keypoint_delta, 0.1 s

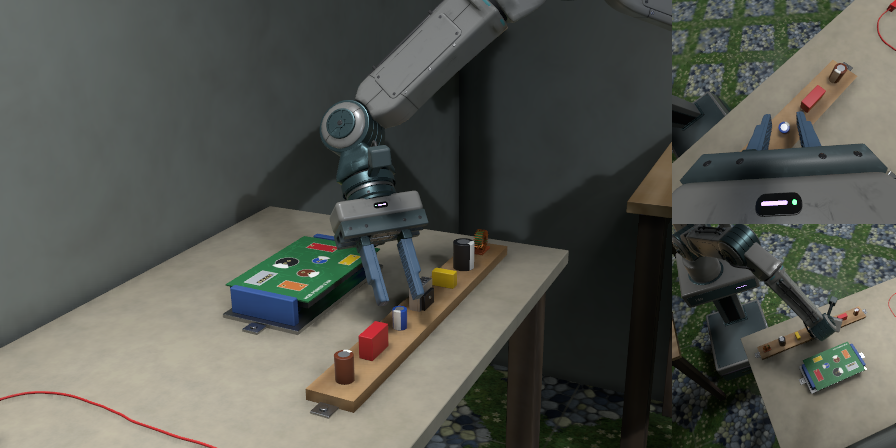R 58 426 930, 21 75 -63, -95 1 -32, 35. Camera 490, -2 34 94, 100 4 0

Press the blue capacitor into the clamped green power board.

R501514502500500500500501501
